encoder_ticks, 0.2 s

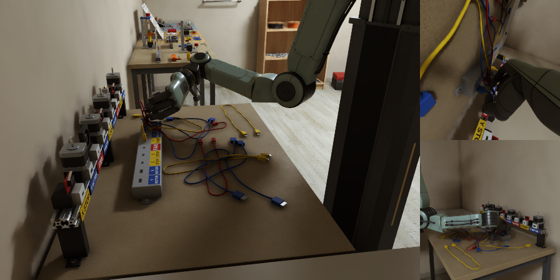R joints 60 9 90 72 -95 -161, 518 -289 69, 92 -12 -36, 11 99 -4, 11, tips 22 35 129, 23 78 130, 8 53 89, -13 48 79. Torso joints 641. Base. Camera 678 674 434, -32 -84 -43, -93 36 -1
2734,2149,3072,2871,969,218,11,22,35,129,23,78,130,8,53,89,-13,48,79,641,0,0,2048

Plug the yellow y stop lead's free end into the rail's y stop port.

2753,2135,3110,2876,944,234,11,22,34,129,23,77,131,8,53,90,-13,49,79,642,0,0,2048
